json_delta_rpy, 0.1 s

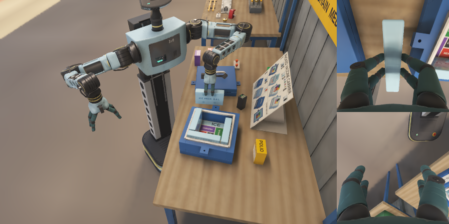R 306 -467 263, 0 0 -100, 0 100 0, 112, tips 19 -66 131, 19 66 131, -19 66 131, -19 -66 131. L 345 133 156, 0 0 -100, 73 -69 0, 28, tips 19 22 131, 19 -22 131, -19 -22 131, -19 22 131. Base. Camera 1110 -527 991, -64 32 -70, 52 85 -10

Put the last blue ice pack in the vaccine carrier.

{"left": {"position": {"x": 14.8, "y": -6.3, "z": 15.4}, "rotation": {"roll": 0.0, "pitch": 0.0, "yaw": -0.6}, "grip": 0.12}}
